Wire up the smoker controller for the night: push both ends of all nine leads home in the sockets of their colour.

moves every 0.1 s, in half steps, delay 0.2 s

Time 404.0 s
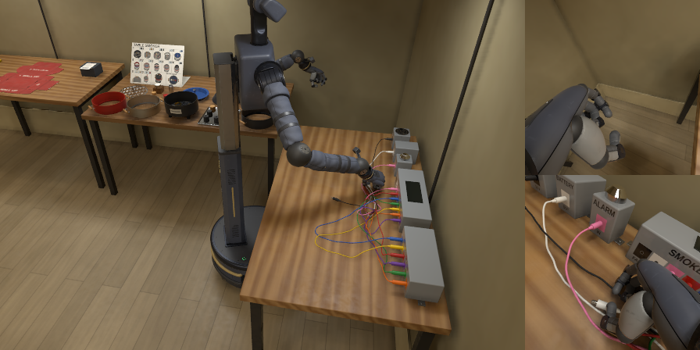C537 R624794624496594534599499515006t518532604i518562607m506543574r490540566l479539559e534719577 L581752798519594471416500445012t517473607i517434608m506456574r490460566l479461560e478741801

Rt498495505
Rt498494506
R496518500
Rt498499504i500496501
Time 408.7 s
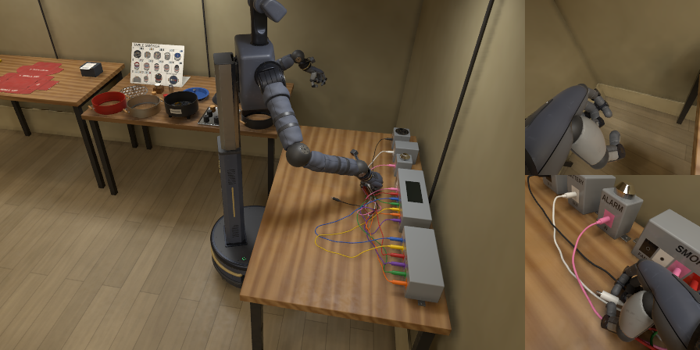C537 R622796624493594533598500521003t518533606i518559608m506543574r490540566l479539559e533718576 L581752798519594471416500445012t517473607i517434608m506456574r490460566l479461560e478741801

Rt500502499i500496498m500500499
Rt500505497i501492496m500500497r500500497l500500498
Rt501508496i502490495l501500497
Rt501509496i502491495m500500497r500500497
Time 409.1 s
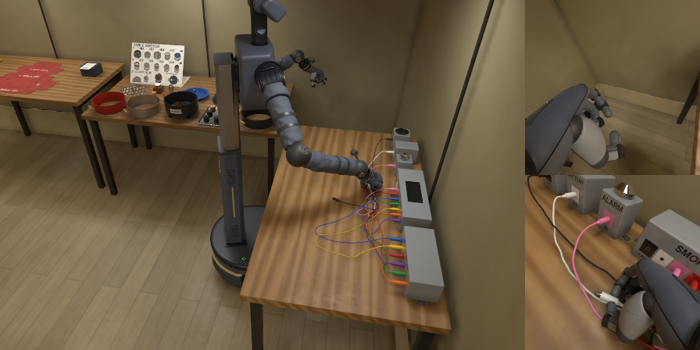C537 R622796624493594533598500521001t518534606i518556608m506543574r490540566l479539559e533718576 L581752798519594471416500445012t517473607i517434608m506456574r490460566l479461560e478741801

R500500500i502491495m500500497r500500497l501501497
Rm500500497r500500497
Rm500500497r500500497l500500498
Ri501490495m500500497r500500497l500500498
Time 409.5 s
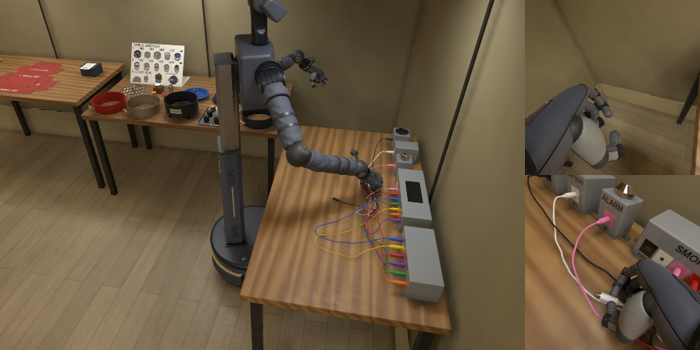C537 R622796624493594533598500521000t518534606i520555608m506543569r490540562l479540555e533718576 L581752798519594471416500445012t517473607i517434608m506456574r490460566l479461560e478741801

hold
Rm500500497r500501498l500501498
hold
hold
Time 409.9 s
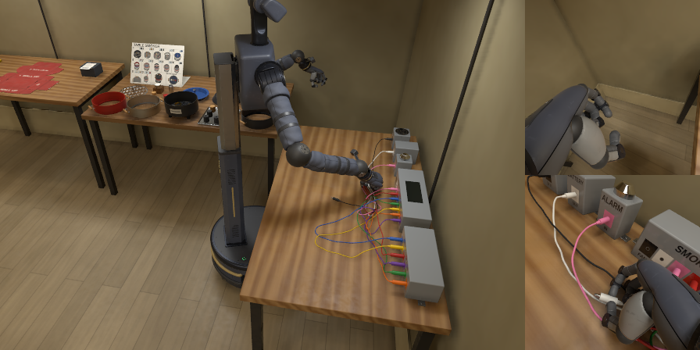C537 R622796624493594533598500521000t518534606i522555609m506544566r490540559l479540553e533718576 L581752798519594471416500445012t517473607i517434608m506456574r490460566l479461560e478741801

Rt501510495m500501498r500501499l500501499
hold
hold
Ri499490494m500501500r499501499
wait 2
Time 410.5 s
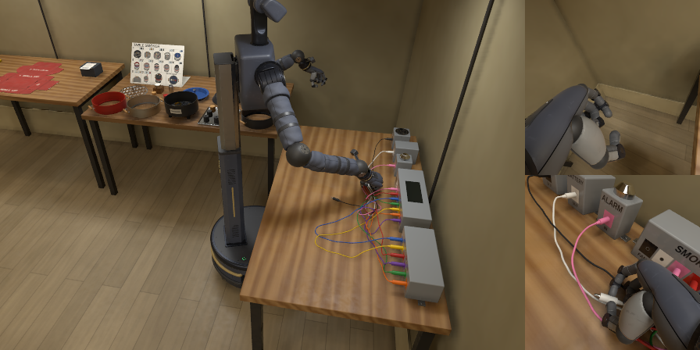C537 R622796624493594533598500521001t518534606i522555609m506545563r490542557l478542551e533718576 L581752798519594471416500445012t517473607i517434608m506456574r490460566l479461560e478741801

hold
hold
hold
hold
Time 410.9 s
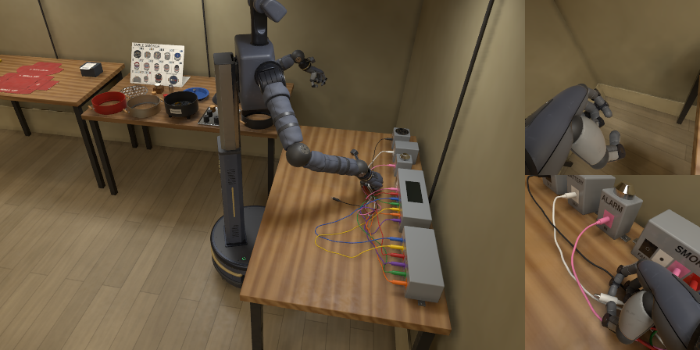C537 R622796624493594533598500521001t518534607i523555609m506545563r490542556l478542551e533718576 L581752798519594471416500445012t517473607i517434608m506456574r490460566l479461560e478741801

R500496500t501511494i499488493r500501500
R500488502500502500500t501515492i499485490
R500480502500512498500t502516491
R498478502500522496500i504485489
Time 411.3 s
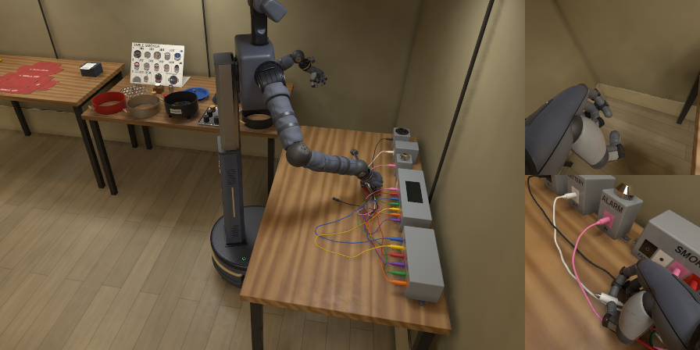C537 R621795624493594533598500521001t517534606i519555609m506545563r490543556l478542551e533718576 L581752798519594471416500445012t517473607i517434608m506456574r490460566l479461560e478741801

R495480507501532494500r500500499e466514499
R497482506501540492500e447544515
R497484506499548492500e439568532
R496482504497554490500e435582552
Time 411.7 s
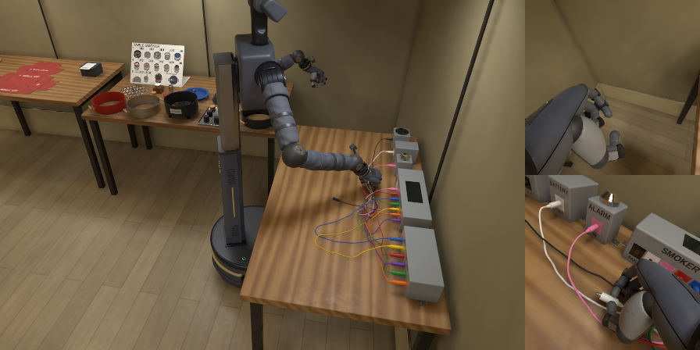C537 R621791625503594534600497502000t517535606i519555609m506545563r490543556l478542551e529718575 L581752798519594471416500445012t517473607i517434608m506456574r490460566l479461560e478741801

R496480504495556488500
R494480505495558490500
R495482507495558490500
R495482507493558491500
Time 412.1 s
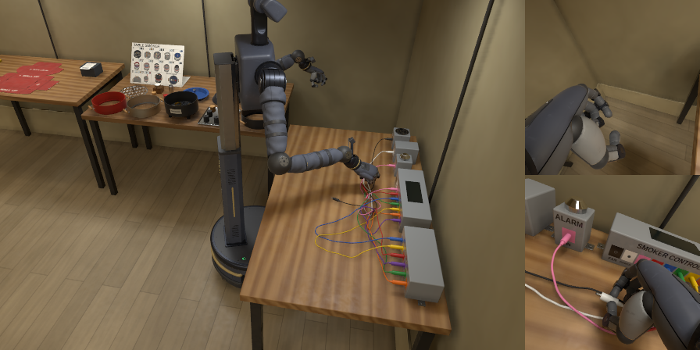C537 R621786625522594527592489463000t517535606i519555609m506545563r490543556l478542551e516734585 L581752798519594471416500445012t517473607i517434608m506456574r490460566l479461560e478741801

R496484504491558493500e495558601
R498486500491558493500e511544593
R500490496489558495500
R501496494490556497500
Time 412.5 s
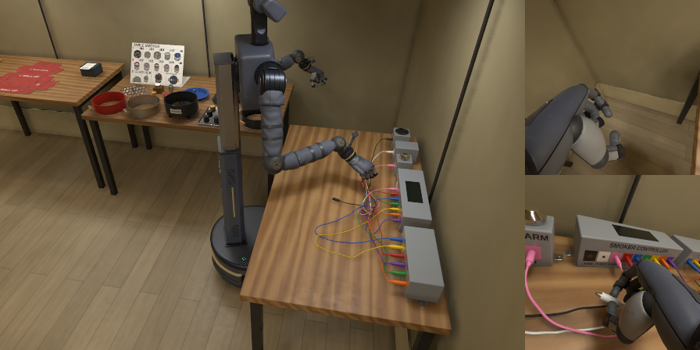C537 R621782625537593509566481428000t517535606i519555609m506545563r490543556l478542551e510749606 L581752798519594471416500445012t517473607i517434608m506456574r490460566l479461560e478741801

R503502494490556497500e547516570
R505504493490556497500e561506551
R509506491488556499500e576496537
R513508491488558501500e584490538
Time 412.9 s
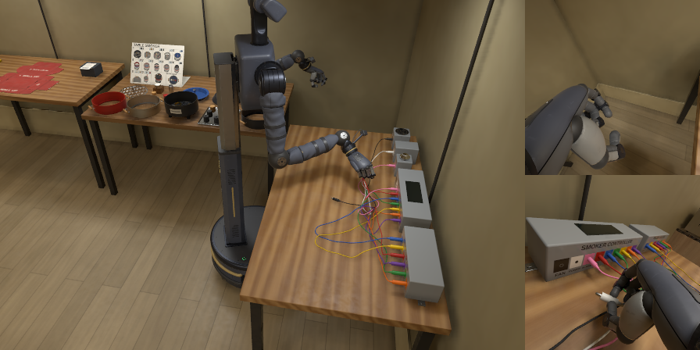C537 R621782621539591485529473408000t517535606i519555609m506545563r490543556l478542551e517755624 L581752798519594471416500445012t517473607i517434608m506456574r490460566l479461560e478741801

R511508493490552501500e577488547
R510506497492542503500
R510506497494532503500
R512508495496520502500t502514493i503486491
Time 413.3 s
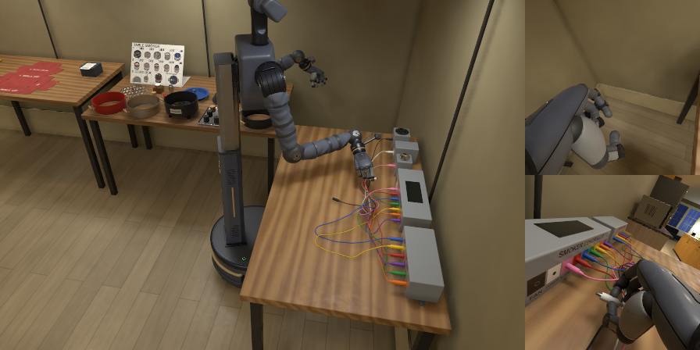C537 R623783618529589464491465407000t517535606i519555609m506545563r490543556l478542551e533754633 L581752798519594471416500445012t517473607i517434608m506456574r490460566l479461560e478741801

R508508495498510502500t502512494i503488492
R504504498500504500500t501508496i502492495m500500499l500500499
hold
hold
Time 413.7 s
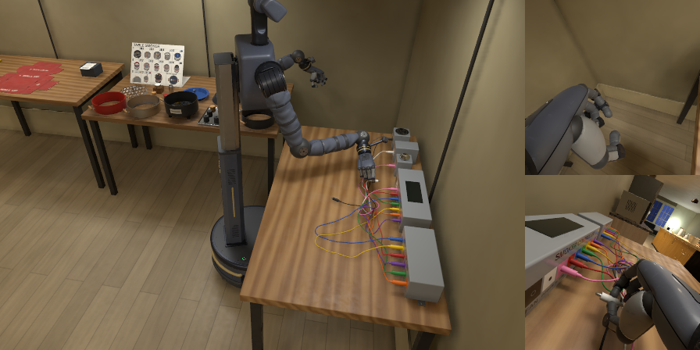C537 R624785617522588458479462410001t517534606i519555609m506545563r490543556l478542551e541751638 L581752798519594471416500445012t517473607i517434608m506456574r490460566l479461560e478741801

hold
hold
hold
hold
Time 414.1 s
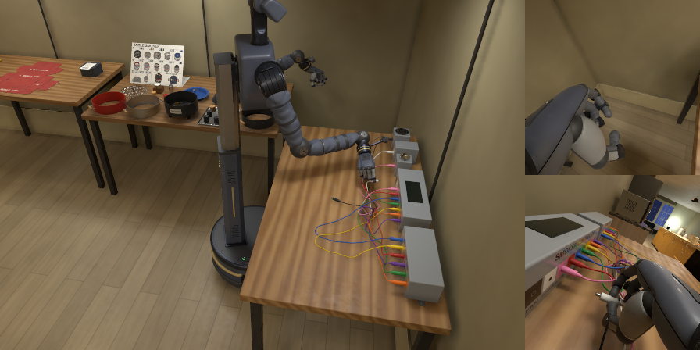C537 R624785617523588458478463410001t517534607i520555609m506545562r490543556l478542550e541751639 L581752798519594471416500445012t517473607i517434608m506456574r490460566l479461560e478741801

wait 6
R516504497500502500500
R533508493500504502500
R551508491500506502500
R561508488500508502500
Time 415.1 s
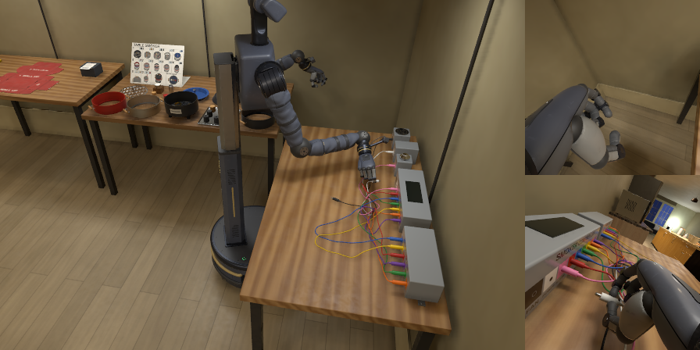C537 R626785617522588458478463410001t517534607i520555609m506545562r490543556l478542550e543750639 L581752798519594471416500445012t517473607i517434608m506456574r490460566l479461560e478741801

R551506491500506502500t502509496i501491495m500500501l500500501
R534502495t502510495i501489493
R514500497t502511495
Rl501500500
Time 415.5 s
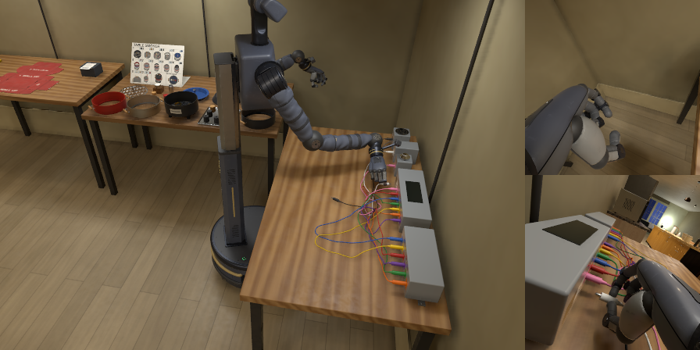C537 R637787614518588457474462411001t517534607i521555609m506545562r490543556l478542550e556743643 L581752798519594471416500445012t517473607i517434608m506456574r490460566l479461560e478741801

hold
hold
R506496501503498508500
R512494501503494514500
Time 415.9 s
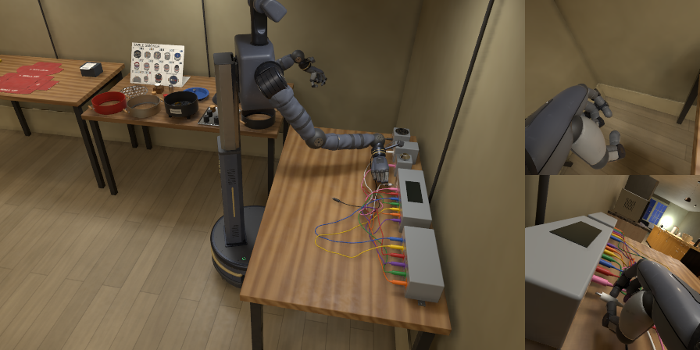C537 R639787614519588457474462411001t517534607i519555609m506545563r490543556l478542551e558742643 L581752798519594471416500445012t517473607i517434608m506456574r490460566l479461560e478741801

R512494501503496510500
R510496501503498506500
R508498499
R508500499
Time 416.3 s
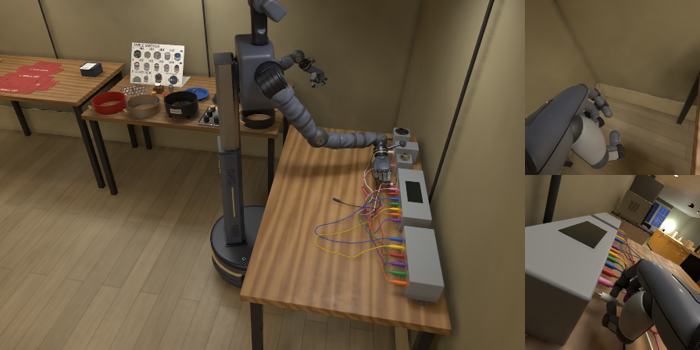C537 R641787614514590459479462410001t517534607i519555609m506545563r490543556l478542551e561740643 L581752798519594471416500445012t517473607i517434608m506456574r490460566l479461560e478741801

R508500499
R508500499
R508498499
R510498499t502512493i502488492
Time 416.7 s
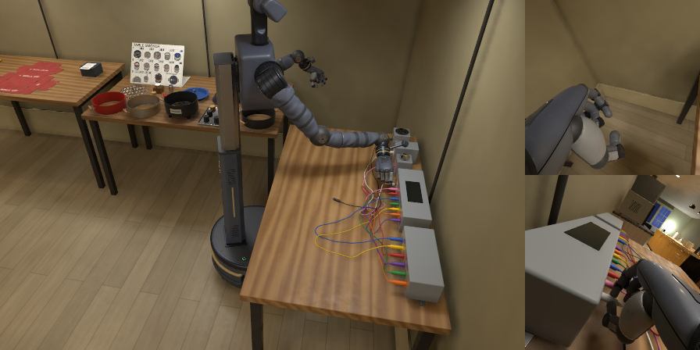C537 R642787614513591460480463409001t517534607i519555609m506545563r490543556l478542551e563738643 L581752798519594471416500445012t517473607i517434608m506456574r490460566l479461560e478741801

Rt503514492i503486491
Rt503515492i502485490
Rt503516491i502484489
hold
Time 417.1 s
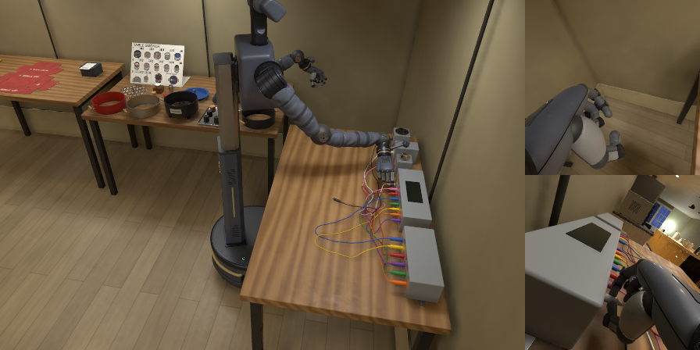C537 R643787613512591460480463409000t517535606i520555609m506545563r490543556l478542551e564737644 L581752798519594471416500445012t517473607i517434608m506456574r490460566l479461560e478741801

Rt504518489i504482487
R506500501t505525483i505476480
R508500503t505526482i506476479
R510498501i506475479
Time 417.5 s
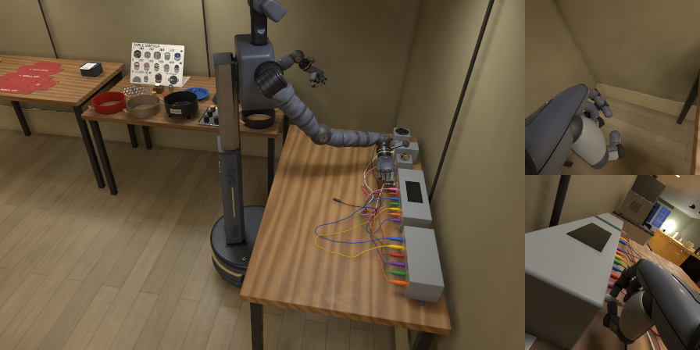C537 R643787613513591460480463409000t516535606i519555609m506545563r490543556l478542551e564737644 L581752798519594471416500445012t517473607i517434608m506456574r490460566l479461560e478741801

R512498501
R516498499
R518498498
hold
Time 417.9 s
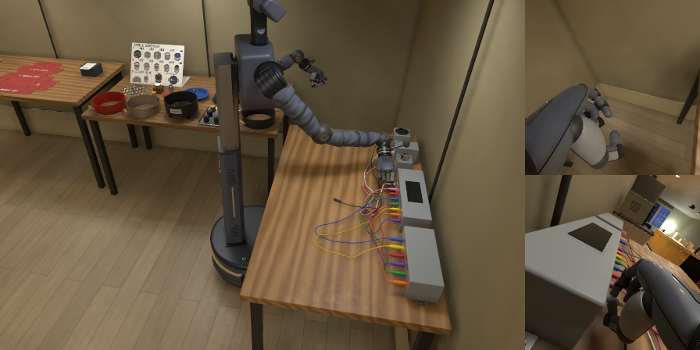C537 R643787614512591460480463409000t517536606i519555609m506545563r490543556l478542551e565736644 L581752798519594471416500445012t517473607i517434608m506456574r490460566l479461560e478741801

hold
hold
hold
hold
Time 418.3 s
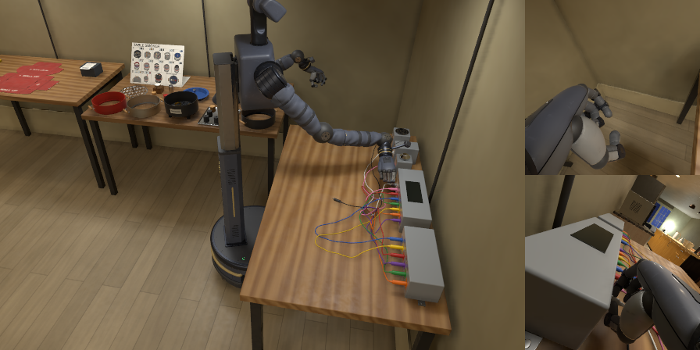C537 R645787613513591460480463409000t516536606i519555609m506545563r490543556l478542551e566735644 L581752798519594471416500445012t517473607i517434608m506456574r490460566l479461560e478741801

hold
R508498501
R510498501
R512496501
hold
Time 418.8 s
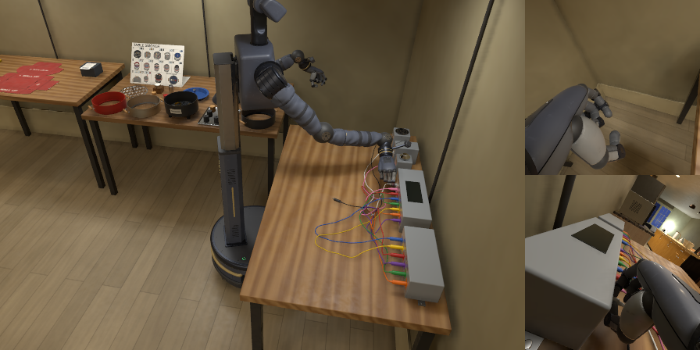C537 R645787613513591460480463409000t516536606i519555609m506545563r490543556l478542551e566735644 L581752798519594471416500445012t517473607i517434608m506456574r490460566l479461560e478741801

hold
R508496501
R504498502
R500498502
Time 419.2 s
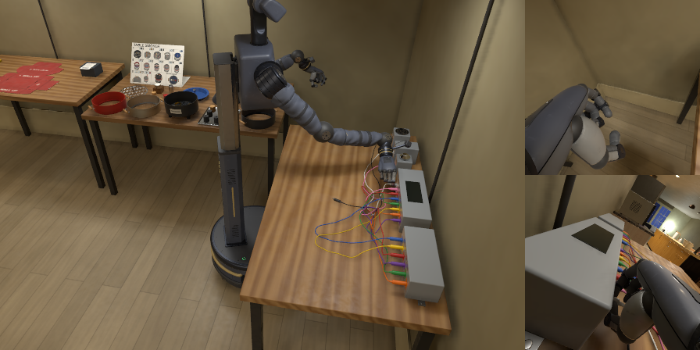C537 R645787613512591460480463409000t516536606i519555609m506545563r490543556l478542551e567734644 L581752798519594471416500445012t517473607i517434608m506456574r490460566l479461560e478741801

R498498504
hold
hold
Rt505520487i505480485
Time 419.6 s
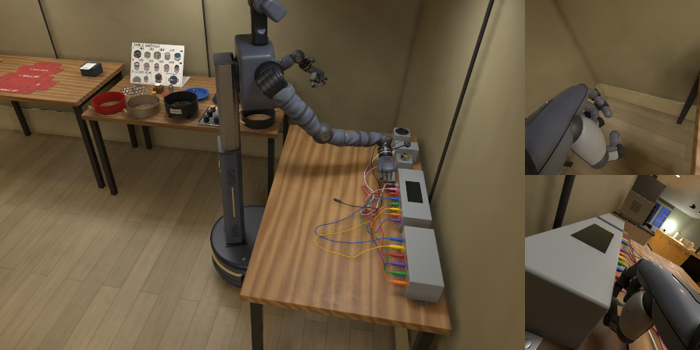C537 R645787613513591460480463409000t517536607i519555609m506545563r490543556l478542551e565736644 L581752798519594471416500445012t517473607i517434608m506456574r490460566l479461560e478741801

R502498502t501507497i501492496
R504498502t500499500i500501500
Rt500498500i500502500
Rt500497499i500503499
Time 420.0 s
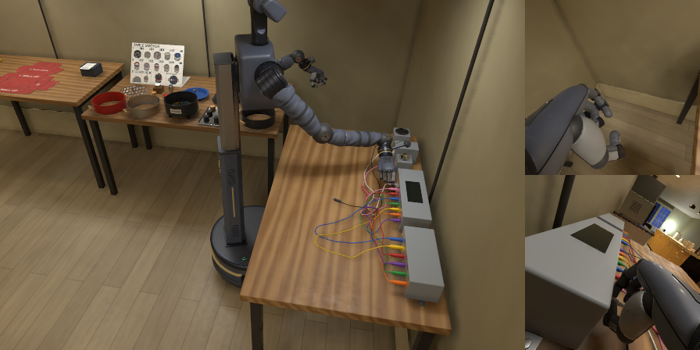C537 R645787613513591460480463409000t517535607i518556610m506545563r490543556l478542551e566735644 L581752798519594471416500445012t517473607i517434608m506456574r490460566l479461560e478741801

R500498500t500495500i500503499
R494492503t500492500i499510498m500499505r500499504l500498504
R488482505t500495500i499508499m500498507r500499503l500499503
R478464504506494499500i499505499m500498508r500498506l501498506
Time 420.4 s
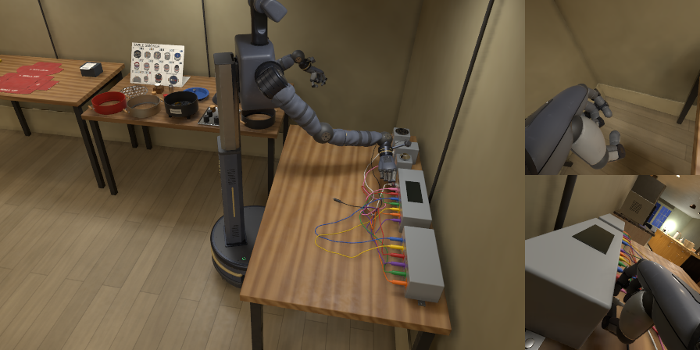C537 R645786614513591460480463409007t517531606i518560609m506545563r490543556l478542551e566735644 L581752798518594471416500445012t517473607i517434608m506456574r490460566l479461560e478741801

R466452501514488499500i500500499m500500506l501499504
R453456490520482498500i500499500l500500503
R444462477524474498500m500500502r500500502l500500502e418546441
R437468472526468498500t500501500r500500502e412540434
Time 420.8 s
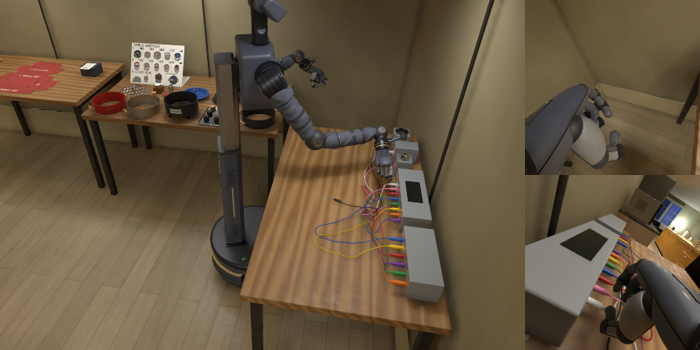C537 R639778615516593468486470406013t517527606i517567607m506543572r490540562l479539557e558742641 L581752798518594471416500445012t517473607i517434608m506456574r490460566l479461560e478741801

R433474468526460500500m500500501r500500502e403532431
R430482464524452500500r500500502l501500501e394522423
R434488464518446500500
R443494469514444501500
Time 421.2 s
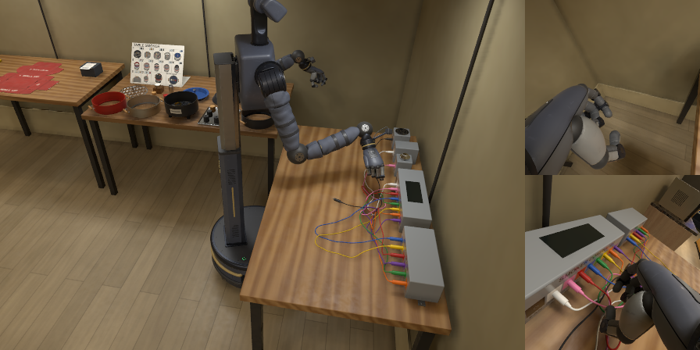C537 R625772609522597492512489401012t517528606i517566608m506543574r490540565l478539559e537751627 L581752798518594471416500445012t517473607i517434608m506456574r490460566l479461560e478741801

R449500473512442501500
R456502476510442501500
R460504478508442501500
R462506479506442499500e429452422
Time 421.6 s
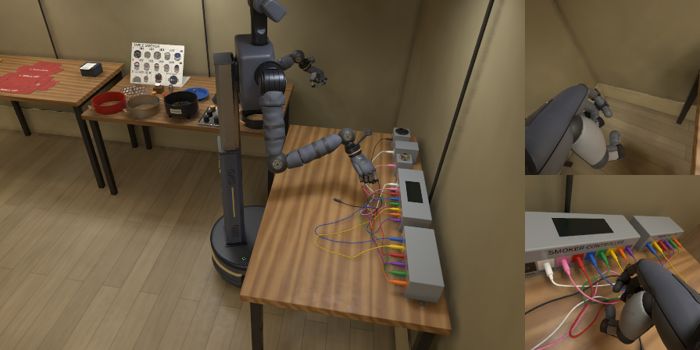C537 R612772603520597512553499415012t517528606i517566608m506543574r490540566l479539559e515751610 L581752798519594471416500445012t517473607i517434608m506456574r490460566l479461560e478741801

R464508481506442499500e437442424
R466510483506442499500
R468512483504442500500
R470514485504442500500
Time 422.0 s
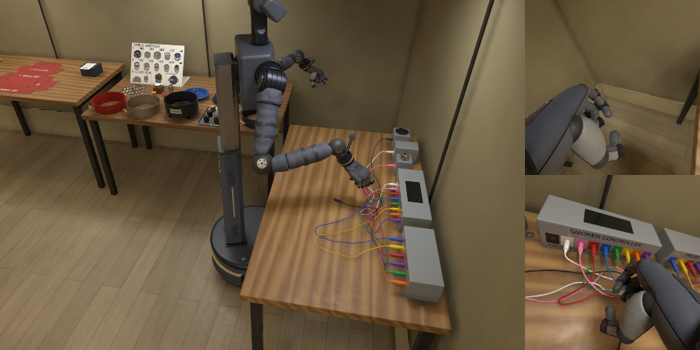C537 R604773599512596523585502447012t517528606i517566608m506543574r490540566l479539559e499740593 L581752798519594471416500445012t517473607i517434608m506456574r490460566l479461560e478741801

R475514486504442500500
R475516486504442500500e504442453
R477518488506442499500e513458467
R479518490506442499500e522476478
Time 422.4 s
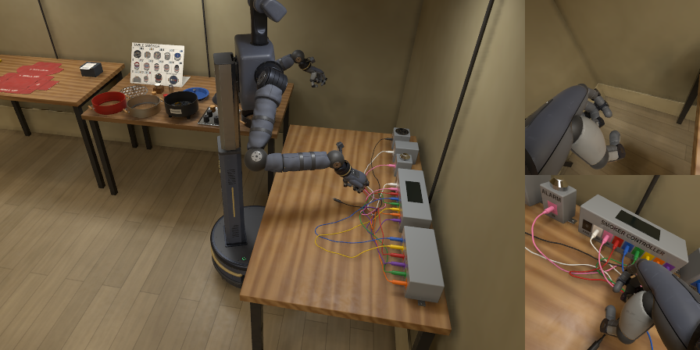C537 R597776596501596528599502489012t517528606i517566608m506543574r490540566l479539559e493725579 L581752798519594471416500445012t517473607i517434608m506456574r490460566l479461560e478741801

R479518490504442500500
R481520492504440500500
R483522494504440500500
R485522493504442500500
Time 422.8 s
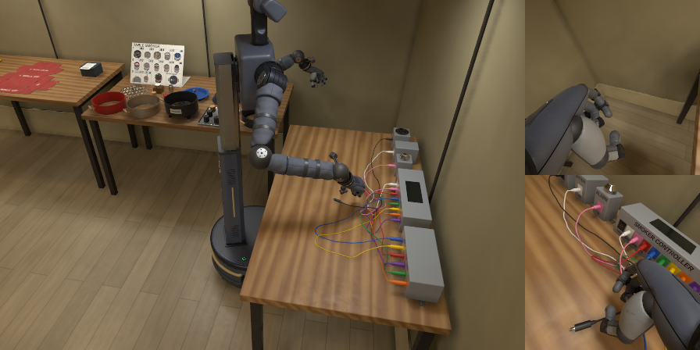C537 R592780594488595529594502533012t517528606i517566608m506543574r490540566l479539559e497719574 L581752798519594471416500445012t517473607i517434608m506456574r490460566l479461560e478741801

R487522495504450500500
R492520497502458500500
R494518499500468502500
R496516500500478502500
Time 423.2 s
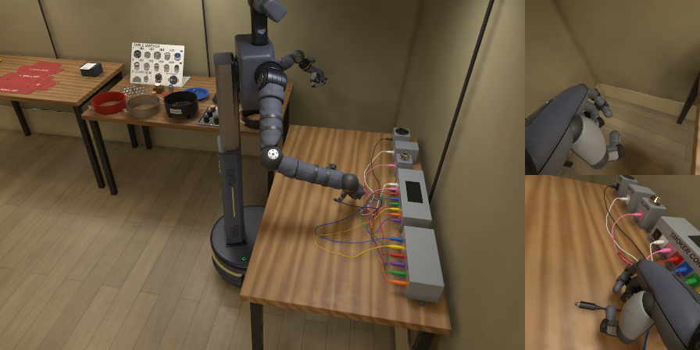C537 R588785592477594525574500568012t517528606i517566608m506543574r490540566l479539559e508720573 L581752798519594471416500445012t517473607i517434608m506456574r490460566l479461560e478741801

R498510500
hold
R498500500500500500500
hold
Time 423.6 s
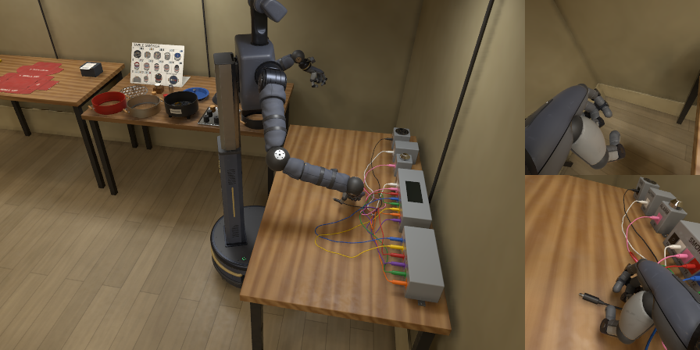C537 R588788592473594522564500577012t517528606i517566608m506543574r490540566l479539559e514722574 L581752798519594471416500445012t517473607i517434608m506456574r490460566l479461560e478741801

R498500502
R489506509500498500500
R480514518500496498500
R476530520500494498500
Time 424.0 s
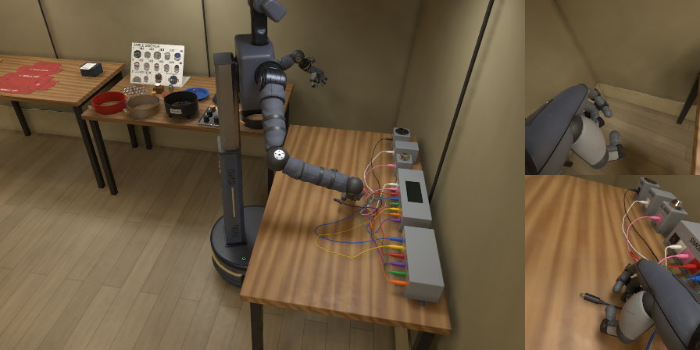C537 R587788592473594522563500577012t517528606i517566608m506543574r490540566l479539559e513722574 L581752798519594471416500445012t517473607i517434608m506456574r490460566l479461560e478741801

R480540518500494500500
R489532511
R498518502
R500508500
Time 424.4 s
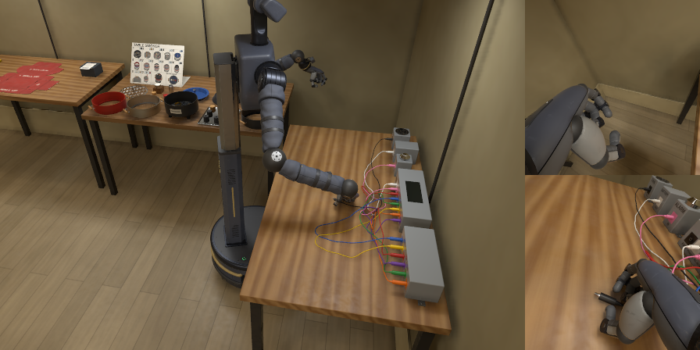C537 R582795596473594520560500580012t517528606i517566608m506543574r490540566l479539559e511724576 L581752798519594471416500445012t517473607i517434608m506456574r490460566l479461560e478741801

hold
hold
hold
Rt501504500i501495500
hold
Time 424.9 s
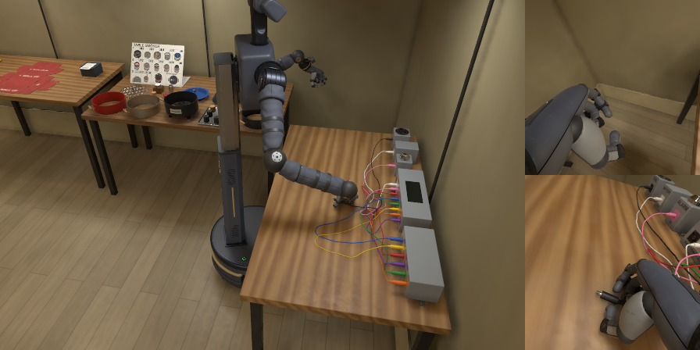C537 R582796596473594520560500580012t517528606i517566608m506543574r490540566l479539559e511725577 L581752798519594471416500445012t517473607i517434608m506456574r490460566l479461560e478741801

Rt500504500i500495500
Ri500495500
Rt500502500i501495500
Rt500502500i501495500
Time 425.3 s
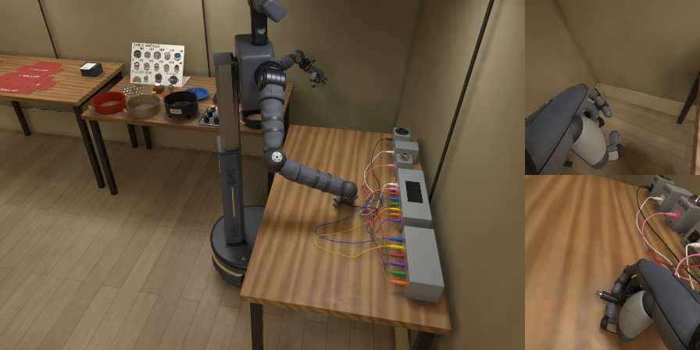C537 R582796596473594520560500580005t518532606i518561608m506543574r490540566l479539559e511725577 L581752798519594471416500445012t517473607i517434608m506456574r490460566l479461560e478741801

Rt500503500i500499500
Rt500501499i500498499
Rt501504498i501495497m500500497r500500498l500500498
Rt501507496i502492495r500500497
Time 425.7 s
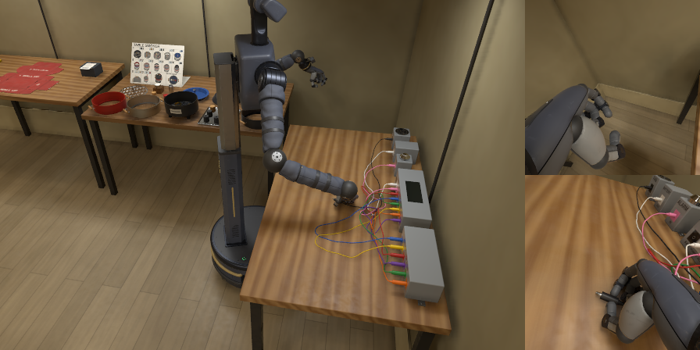C537 R582796596473594520560500580002t518534606i519557608m506543574r490540566l479539559e511725577 L581752798519594471416500445012t517473607i517434608m506456574r490460566l479461560e478741801

Ri501493496m500500497r500500497l501500497
Rt500505498i500495498m500500497r500500497
Rt500503499i500497499m500500497r500500497l501501498
Rm500500497r500500497l500500498
